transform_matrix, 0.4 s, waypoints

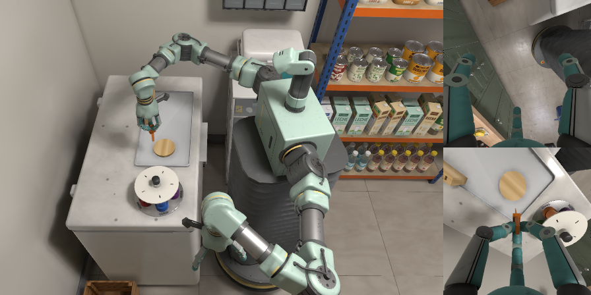R 513 -220 212, 0 0 -100, 5 100 0, 4, tips 0 -10 146, 9 6 147, -8 5 146. L 359 362 289, 0 0 -100, 0 -100 0, 142, tips 0 82 147, 71 -41 147, -71 -41 147. Base. Camera 455 731 1275, -15 -59 -79, -98 21 3
right matrix: -0.999 0.047 0.000 0.513 0.047 0.999 -0.003 -0.220 0.000 -0.003 -1.000 0.212; gripper: 0.004; thumb: 0.000 -0.010 0.146; index: 0.009 0.006 0.147; middle: -0.008 0.005 0.146
left matrix: 1.000 0.001 -0.002 0.359 0.001 -1.000 0.000 0.362 -0.002 0.000 -1.000 0.289; gripper: 0.142; thumb: 0.000 0.082 0.147; index: 0.071 -0.041 0.147; middle: -0.071 -0.041 0.147
base: 0.000 0.000 0.000

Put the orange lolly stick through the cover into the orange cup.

right matrix: -0.881 -0.474 0.000 0.497 -0.474 0.881 0.000 -0.090 0.000 0.000 -1.000 0.222; gripper: 0.000; thumb: 0.000 0.000 0.141; index: -0.004 -0.004 0.138; middle: 0.003 -0.002 0.139
